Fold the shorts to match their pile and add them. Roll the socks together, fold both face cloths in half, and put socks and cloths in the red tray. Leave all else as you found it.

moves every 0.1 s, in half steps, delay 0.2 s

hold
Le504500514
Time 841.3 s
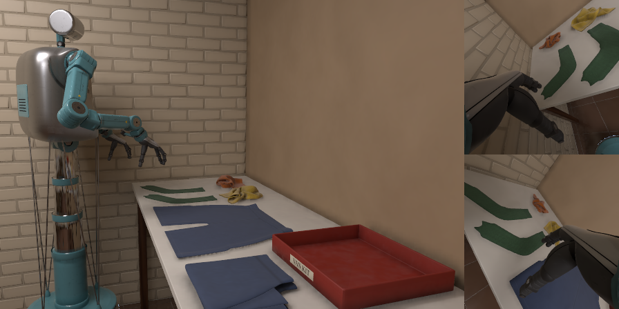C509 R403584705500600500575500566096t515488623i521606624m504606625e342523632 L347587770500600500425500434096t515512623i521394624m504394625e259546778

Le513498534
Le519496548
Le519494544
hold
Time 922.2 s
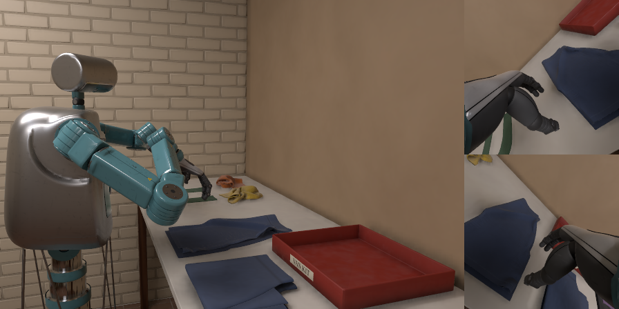C509 R465590568500600500594501534070t515505625i521590625m504590625e455576497 L443590629501600500406501466070t515496624i521411625m504410625e391555688

R520516509i500498500m500498500e507486491 L524516498t500498500i500502500m500502500
R537530519t500503500i500496500m500496500e506484487 L546530499t500497500m500501500
R545538520500502500500e501496492 L557538500500502500500t500488500i500508500m500504500
R543540520t500503500 L555540500t500498500i500502500m500501500
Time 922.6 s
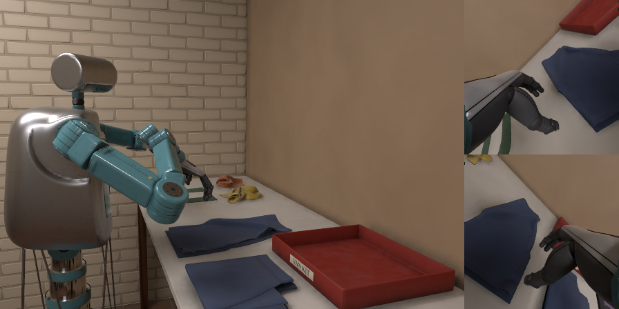C509 R468593570499600499594501534068t515505625i521588625m504588625e456575496 L447593629500600500406500466068t515494624i521412625m504412625e393557686

R541542520t500505500i500496500m500498500 L551542501t500490500i500508500m500505500
R541542518t500501500i500499500m500499500 L549542501t500503500i500499500m500501500
R541544516t500503500i500497500m500498500 L549544501500502500500
R539544516502502498500t500499500i500501500m500501500 L547546503
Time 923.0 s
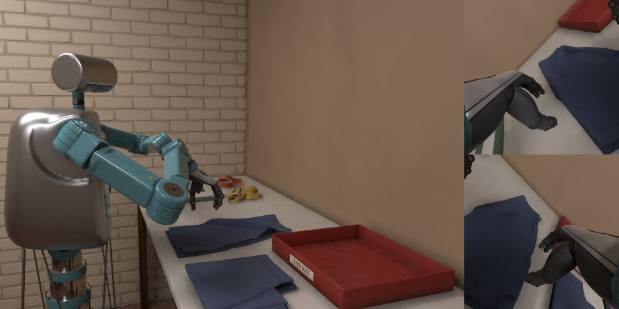C509 R477602574499600499594501533060t515509625i521584625m504585625e455576497 L459602629500600500406500467055t515487625i521418625m504415625e396561683

R537546519m500501500 L545546503i500498500
R535546517i500502500m500501500 L543546502
R535548515 L541548502
R535550515 L539548504500502498500e511512482
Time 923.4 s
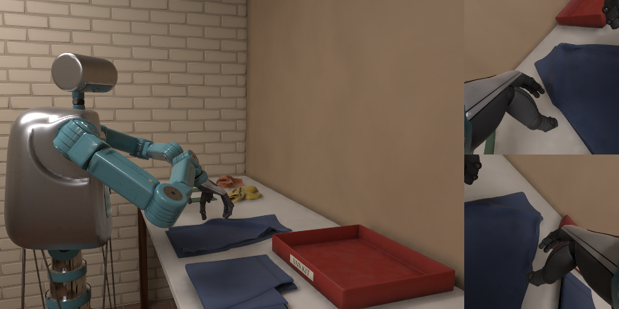C509 R486612578500600500595500532061t515509625i521585625m504586625e454579499 L468612630500600500405500468061t515491624i521415625m504414625e398565679

R535550515 L537552503
R532552513500502500500 L535552505
R530556512 L533556503
R528552510 L531552503
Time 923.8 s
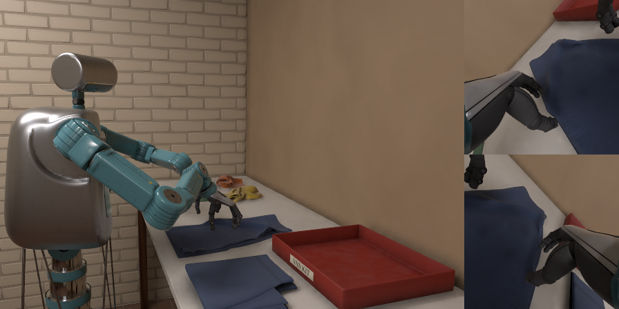C509 R493623581500600500595500532062t515509625i521585625m504586625e453582502 L476623631500600500405500469061t515491624i521415625m504414625e401568674

R515534506 L519534503
hold
R500500500
hold
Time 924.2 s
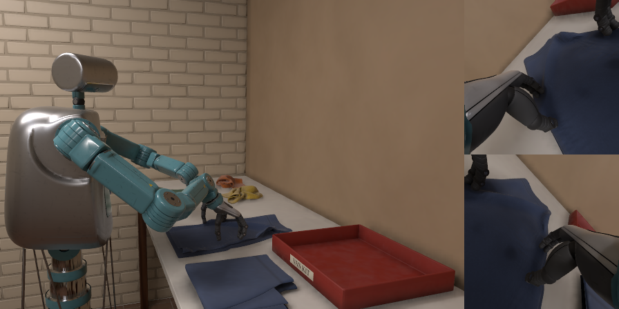C509 R497630583500600500595500531062t515509625i521585625m504586625e452584504 L481630631500600500405500469061t515491624i521415625m504414625e402571671

hold
R500502500 L500504500
R500506500 L500506500
R500510500 L500508500
R500510500 L500508500
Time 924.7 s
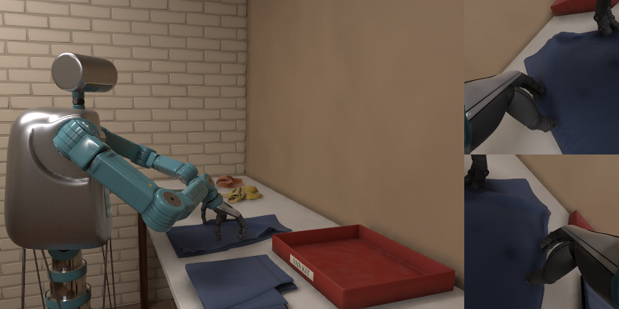C509 R497630583500600500595500531062t515509625i521585625m504586625e452584504 L481630631500600500405500469061t515491624i521415625m504414625e402572671

R500508500 L500508500
R500508500 L500508500
R500508500 L500508500
R500508500 L500508498
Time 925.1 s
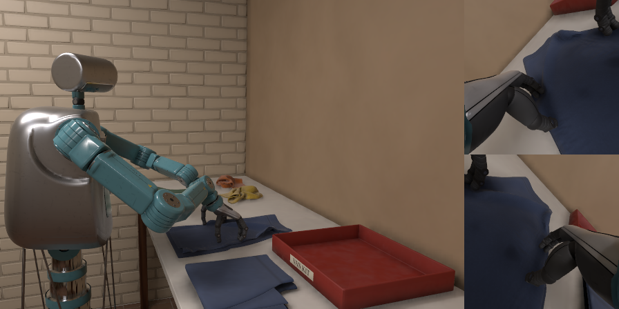C509 R497632583500600500595500531062t515509625i521585625m504586625e451584505 L481632631500600500405500469061t515491624i521415625m504414625e402572671

R500508500 L500508498
R500510500 L500508500
R500510500 L500508500
R500510500 L500508500t500501500
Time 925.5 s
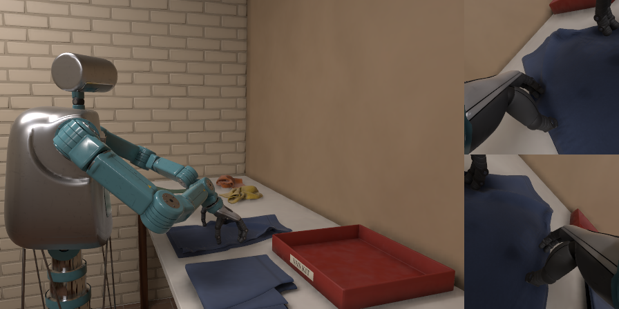C509 R497634583500600500595500531062t515508625i521585625m504586625e451585505 L481633631501600500405501468062t515491624i521415625m504414625e401573670

Lm500500501
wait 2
Rt500504499i500495500m500495500 Lt500495500i500505500m500505500
Rt500504500
Rt500505500i500495500 L498510500i500505500m500505500
Rt500506500i500495500m500495500 Lt500495500i500505500m500505500
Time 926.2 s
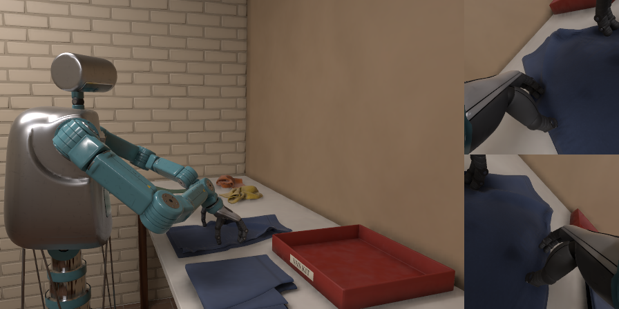C509 R497634583500600500595500531059t515509624i521583625m504583625e451585505 L481633631501600500405501469057t515490624i521417625m504417625e401573670

Rt500505500i500495500 L498508500i500505500m500505500
Rt500505500i500495500m500495500 Li500505500m500505500
Rt500505500i500495500m500495500 Lt501495500i500505500m500505500
Ri500495500 L498510500i500505500m500505500
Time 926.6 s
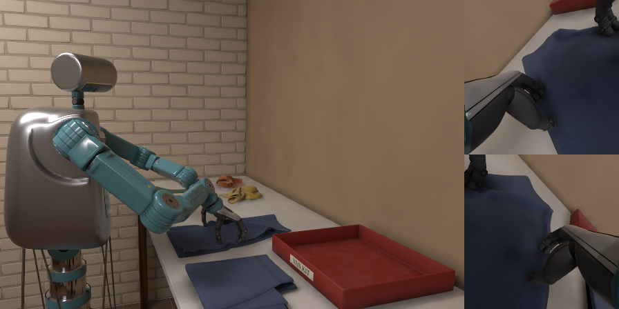C509 R497634583500600500595500531054t515510624i521579625m504579625e451585505 L481633631501600500405501469051t515488624i521421625m504421625e401573670

Rt500505500i500495500m500495500 Li500505500m500505500
Rt500505500i500495500m500495500 Lt500495500i500505500m500505500
Rt500505500i500495500 Li500505500m500505500
Rt501506500i500495500m500495500 Lt500495500i500506500m500505500
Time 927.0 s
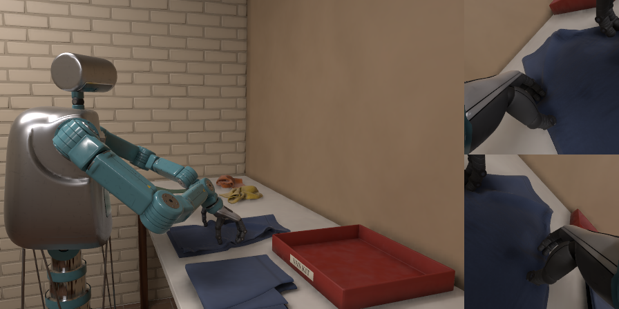C509 R497634583500600500595500531048t515512624i521575625m504574625e451585505 L481633631501600500405501469045t515486624i521426626m504426625e401573670

Ri500495500m500495500 Lt500494500i500506500m500505500
Rt500506500i500495500m500495500 Li500506500m500505500
Rt500506500i500495500m500495500 Lt501494500i500506500m500505500
Rt500506500i500494500m500495500 Lt501494499i500507499m500505500
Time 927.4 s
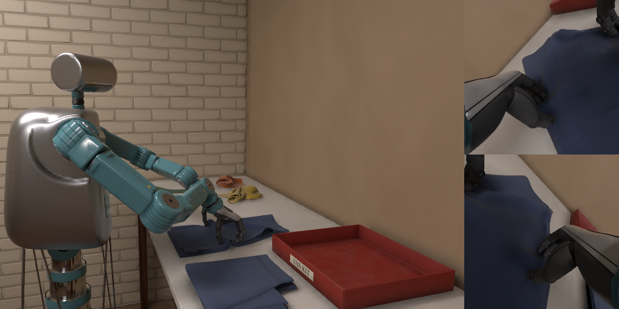C509 R497634583500600500595500531040t515515624i521570626m504569625e451585505 L481633631501600500405501469036t514482625i521431626m504432625e401573670

Rt500506500i500494500m500495500 Lt501493499i500507499m500505500
Rt500507500i500494500m500495500 L498510502t500494500i500507500m500505500
R498508498i500494500m500495500 Lt500495500m500505500
Rt500507500i500493500m500495500 Lt500495500i500506500m500505500
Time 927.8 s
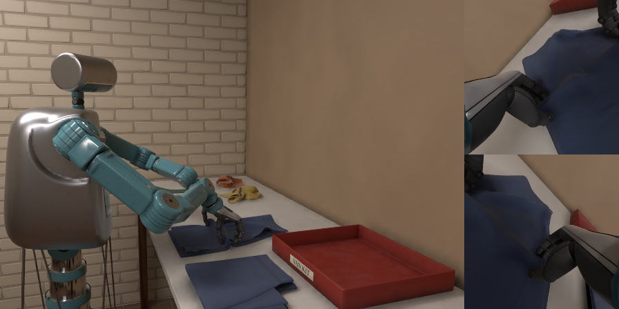C509 R497634583500600500595500531031t515518625i521565626m504564626e451585505 L481633631501600500405501469025t515478624i521438626m504437625e401573670

R500510498t500508500i500493500m500494500 Lt500494500i500507499m500505500
Rt500508499i500492499m500494499 Lt500493500i500507499m500505500
Rt500508499i500492499m500494499 Lt500493500i500507500m500505500
Rt501508499i500492499m500494500 Lt500492500i500506500m500505500
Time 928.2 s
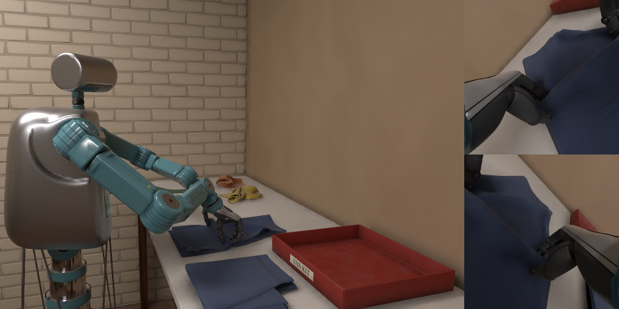C509 R497634583500600500595500531019t515524625i521557626m504557625e451585505 L481633631501600500405501469015t515474625i521444626m504443625e401573670

Lt500492499i500507499m500505500
Rt500507500i500493499m500495500 Lt500496499i500508498m500505500
Rt500502500i500493499m500494500 Li500504499m500506500
L498510500m500504499
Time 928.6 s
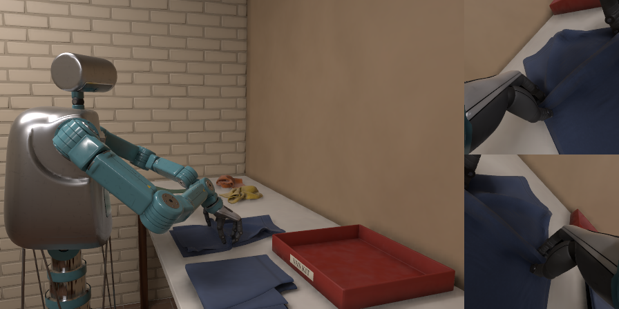C509 R497633583500600500595499531011t515527625i521553626m504553626e451585505 L481633631501600500405501469010t515472625i522448626m504446626e401573670

Rt501511498i499494498m501497499 L498510500t501484496i498509497m500503498
R498510498t502524493i498488495m501495496 Lt503472491i498516493m501506496
Rt503534488i498481491m501491494 Lt504465486i497522489m501509494
Rt504534486i498479489m501490494 Lm501509495
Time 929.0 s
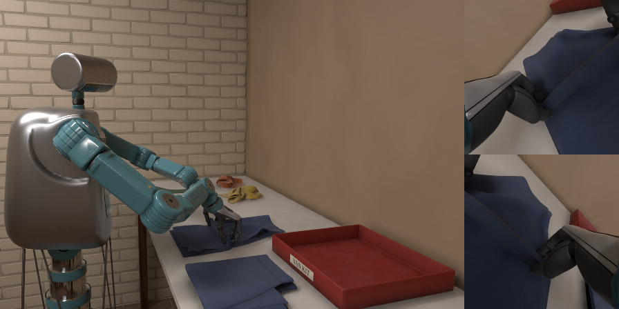C509 R497633583500600500595500531006t515529625i520550625m504551625e451585505 L481633631501600500405501469005t514469625i518450625m504449625e401573670

Rt504533487i499479490 L498510502i501521490
hold
Lt504468487
Rm498489495
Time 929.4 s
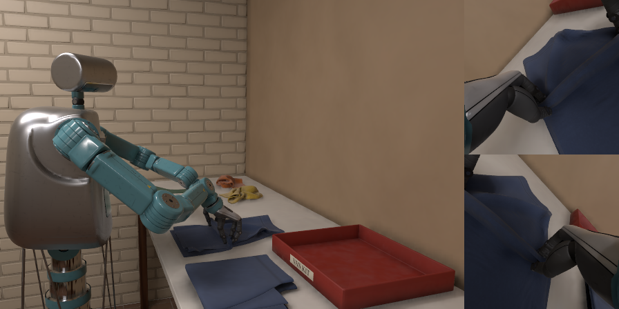C509 R497633583500600500595500531005t515530625i521549625m507551625e451585505 L481633631501600500405501469004t515468624i521450626m504449625e401573670

Li497522489m500509495
R498512500
Rt504534486
R498510498i498479489
Lt504467487
hold
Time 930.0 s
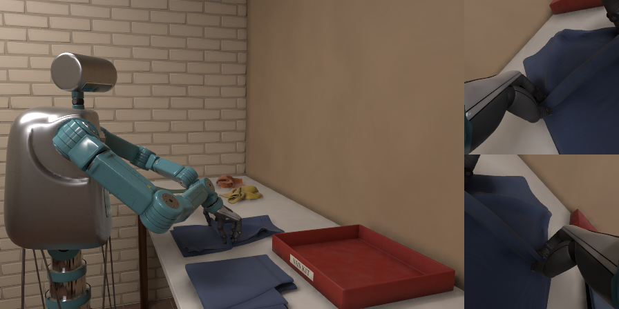C509 R497633583500600500595500531005t515530625i521549625m506550625e451585505 L481633631501600500405501469003t515468625i521450626m503449624e401573670

Lm502509496
hold
Lm502510495
L498512500
Lt503467486
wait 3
R498496498 L498498500
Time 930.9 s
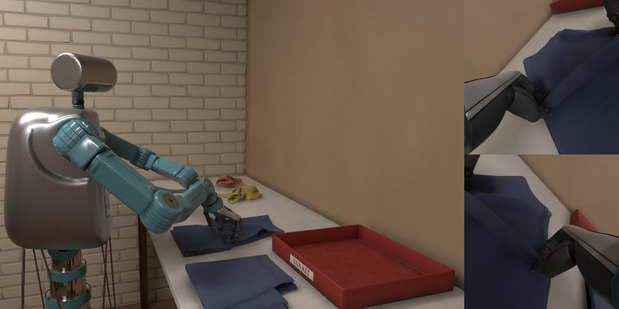C509 R497633583501600500595500531005t515530625i521549625m506550625e451585505 L481633631501600500405501469003t515468625i522450626m505449625e401573670

R498484498 L498484500
R500472500 L500472500
R500466500 L500466500
R500466500 L500466500500500502500
R502468500 L500468500
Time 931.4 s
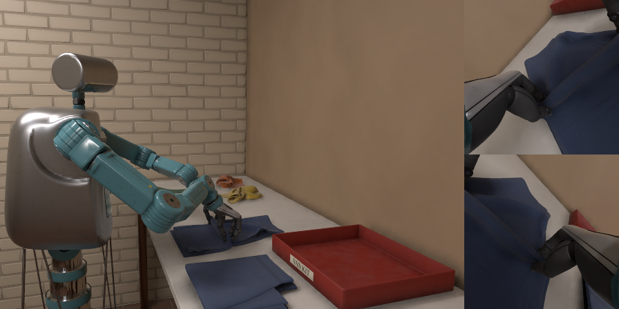C509 R497629583500600500595500531005t515530625i521549625m506550626e452584504 L481629631500600500405500469003t515468625i522450626m505449625e402571671

R502466500 L500468500
R500466500 L500466502
R498468498500498502500 L500466500
R500468498 L500468500
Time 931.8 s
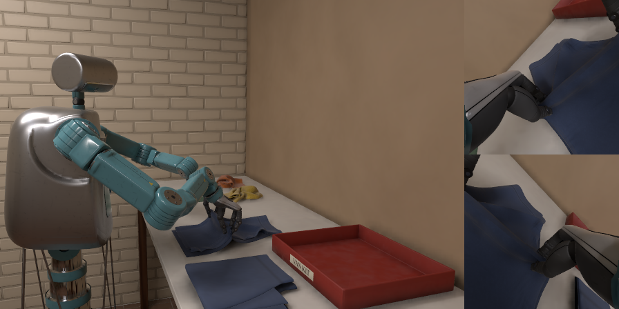C509 R497622583500600500595500531005t515530625i521549625m506550626e453581504 L481622631500600501405500469003t515468625i522450626m505449625e402569673

R500466500 L500468500
R500468502 L498470500498498502500e505480507
R500482500 L500482500
R500494500 L500494500500500500500
